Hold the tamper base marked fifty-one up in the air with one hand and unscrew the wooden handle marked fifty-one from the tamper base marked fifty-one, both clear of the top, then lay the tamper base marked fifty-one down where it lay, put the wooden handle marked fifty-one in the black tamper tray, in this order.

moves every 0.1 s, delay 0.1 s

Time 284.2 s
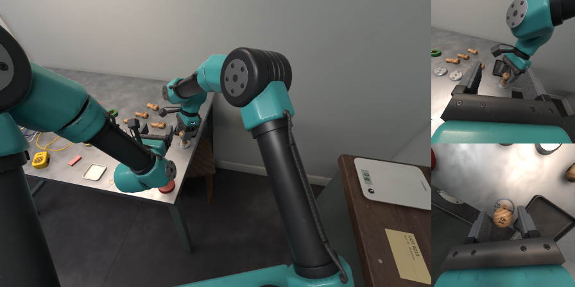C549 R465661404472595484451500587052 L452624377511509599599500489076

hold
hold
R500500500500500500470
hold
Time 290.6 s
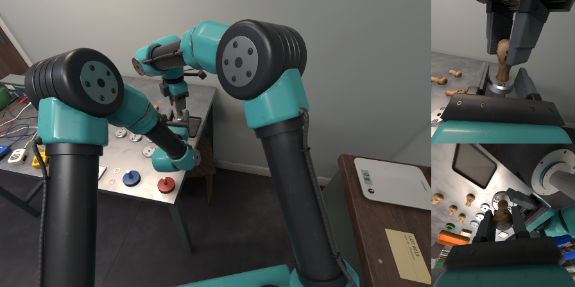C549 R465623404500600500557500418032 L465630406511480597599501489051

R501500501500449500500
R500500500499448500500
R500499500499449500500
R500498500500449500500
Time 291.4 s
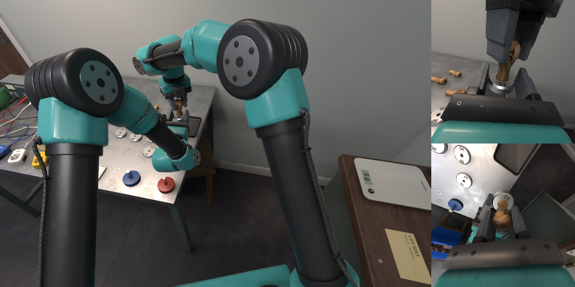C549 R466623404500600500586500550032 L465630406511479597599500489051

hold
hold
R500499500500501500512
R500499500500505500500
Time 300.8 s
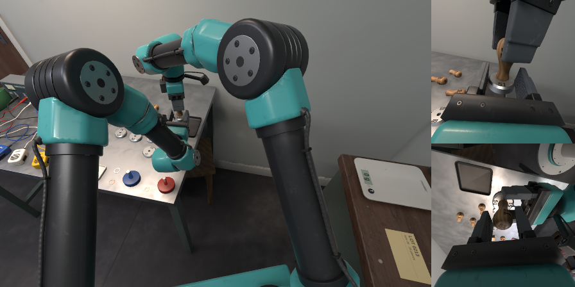C549 R466622404500600500509500400044 L465630406511480597599500489051

R500500500500552500500
R500500500500553500500
R500500500500553500500
R500500500500552500500
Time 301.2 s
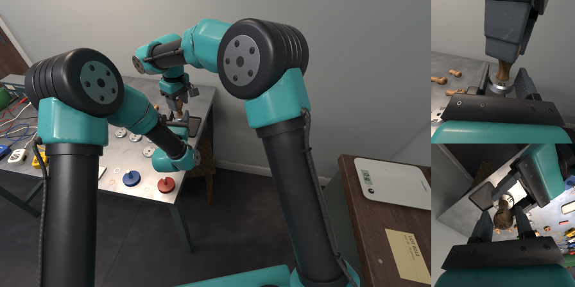C549 R466622404500600500435500424044 L465630406511480597599500489051

R500500500500552500500
R500500500499552500500
R500500500499553500500
R500501500500552500500
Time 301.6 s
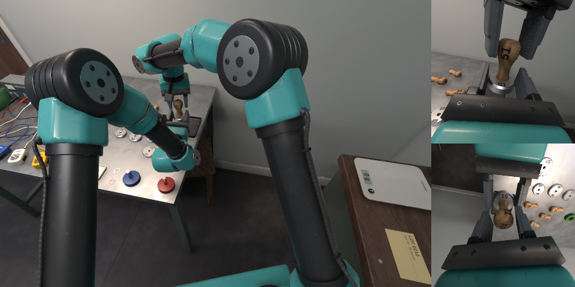C549 R466622404500600500400500493044 L465630406511480597599500489051

R500500500500552500500
R500500500500552500500
R500500500500553500500
R500501500500552500500
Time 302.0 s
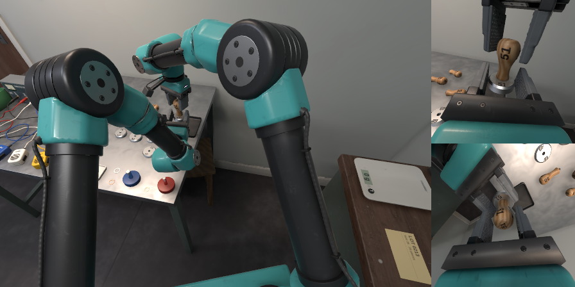C549 R466622404500600500425500566044 L465630406511480597599500489051

R500501500500552500500
R500501500500553500500
R500501500500553500500
R500501500500549500500
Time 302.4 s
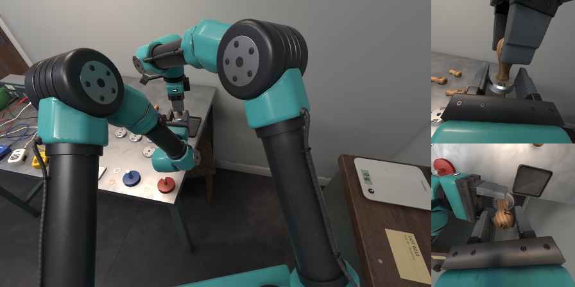C549 R466622404500600500495500600044 L465630406511480597599500489051

R500500500500543500479
R500500500500531500500
R500500500500515500500
R500500500500494499500
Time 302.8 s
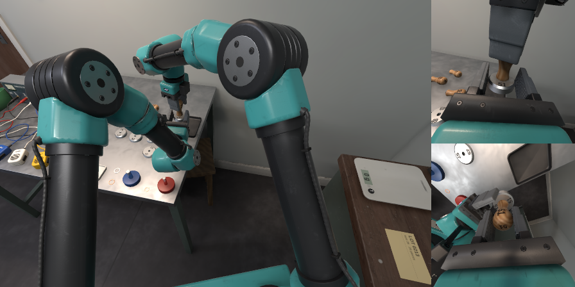C549 R466622404499600500548500588033 L465630406511480597599500489051

R500500500500474500500
R500500500500460500500
R500500500500452500500
R500500500500447500500
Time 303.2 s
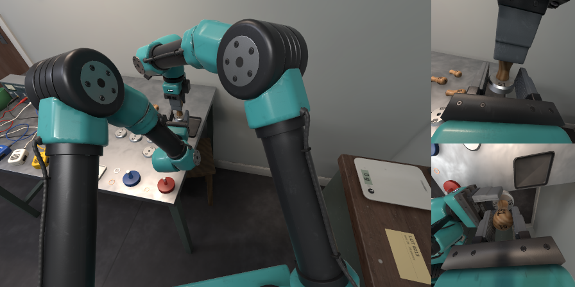C549 R466622404500600500507500600033 L465630406511479597599500489051

R500500500500447500500
R500500499500448500500
R500500499500448500500
R500500499500447500500
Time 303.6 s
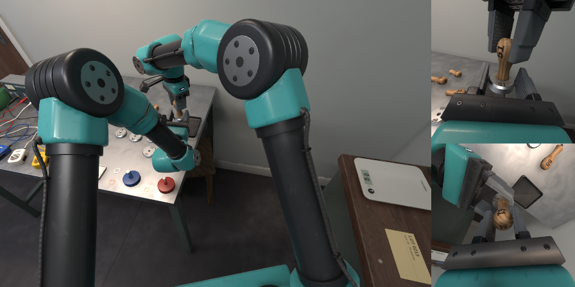C549 R466622404500600500433500575033 L465630406511479597599500489051

R500500500500447499500
R500500500500447499500
R500500500499447499500
R501500499499447499500
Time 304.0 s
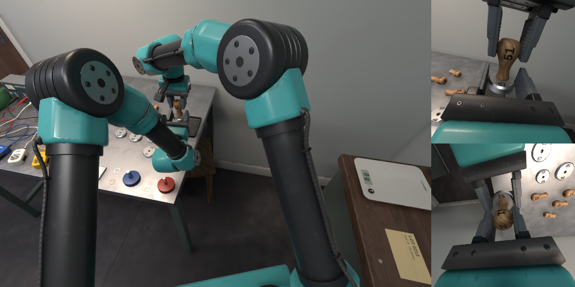C549 R465622404500600500400499504033 L465630406511479597599500489051

R501500499500447499500
R501500500500447500500
R500500500500448500500
R500500500500448500500
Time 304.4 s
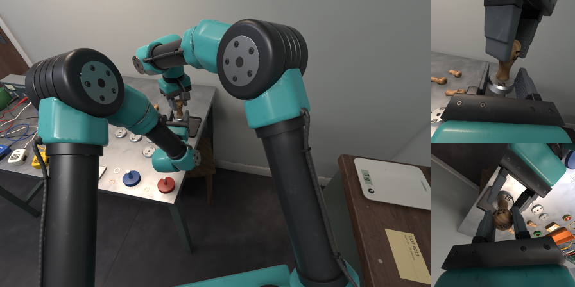C549 R466622404500600500427499431033 L465630406511480597599500489051

R500500500501447500500
R501500500500447500500
R501500500500448500500
R501500500500447500500
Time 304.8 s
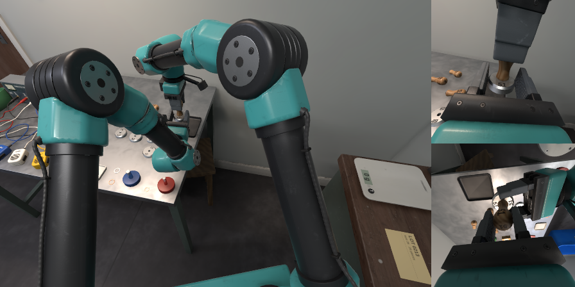C549 R465622404500600500499500400033 L465630406511480597599501489051

R500500500500447500500
R500500500500447500500
R500500500500447500500
R501499500500447500500
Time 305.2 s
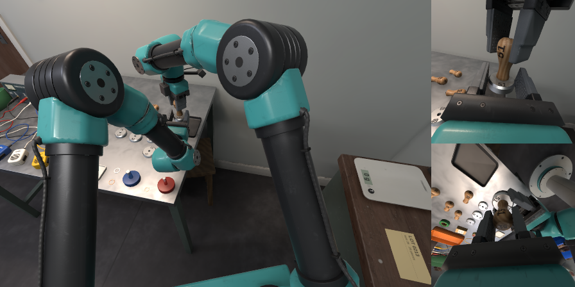C549 R465622404500600500570500429033 L465630406511480597599500489051

R501500500500447500500
R501500501500447500500
R500499501500447500500
R500499500500449500500
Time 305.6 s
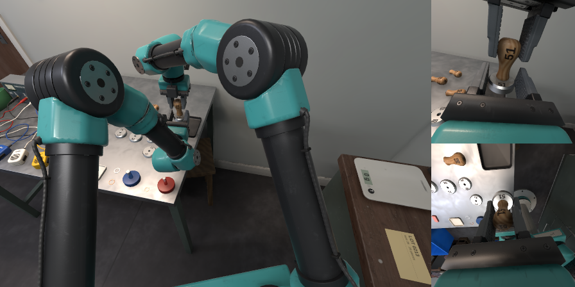C549 R466622404500600500600500491033 L465630406511480597599500489051

R500498500500453500500
R500498500500463500500
R500498500500480500500
hold
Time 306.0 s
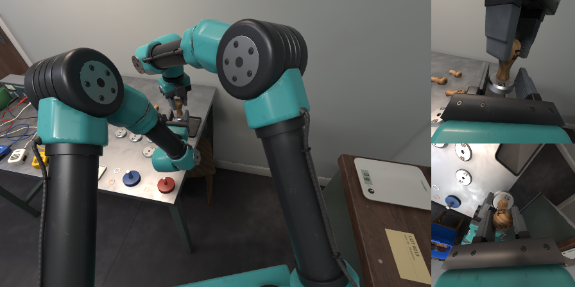C549 R466622404500600500583500556033 L465630406511479597599500489051

R500499500
hold
R500500500
hold
hold
hold
R500500500
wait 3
R500499500500501500511
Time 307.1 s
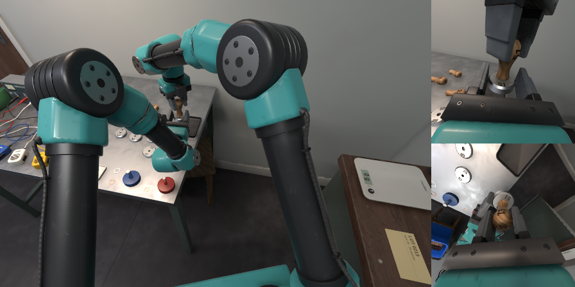C549 R466622404500600500580500560033 L465630406511480597599500489051

R500498500500505500500
R500498500500518500500
R500499500500533500500
R500500500500544500500
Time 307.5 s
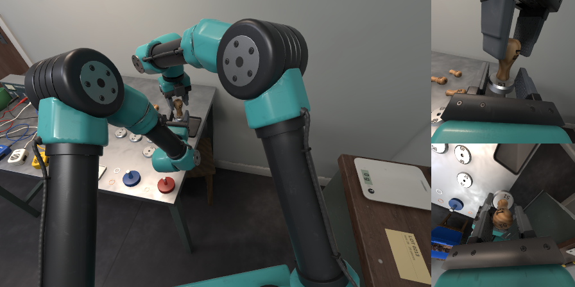C549 R466621404500600500590500544044 L465630406511480597599500489051

R500500500500550500500
R500501500500552500500
R500500500500552500500
R500500500500552500500
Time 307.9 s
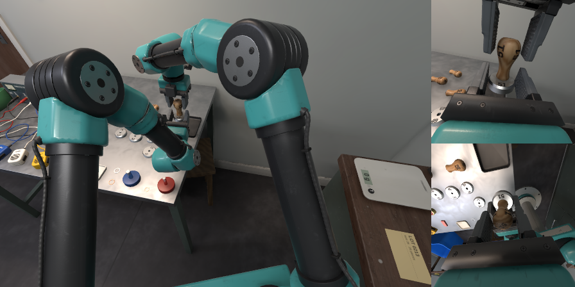C549 R466622404500600500595500470044 L465630406511480597599500489051

R500500500500552500500
R500500500500552500500
R500500500500552499500
R500500500500552499500
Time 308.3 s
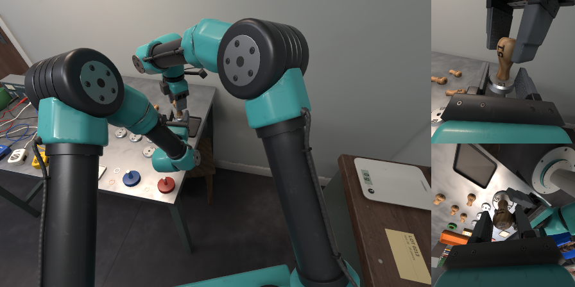C549 R466621404500600500546500411044 L465630406511480597599500489051

R500500500500552500500
R500500500500553500500
R500500500500552500500
R500500500500551500500
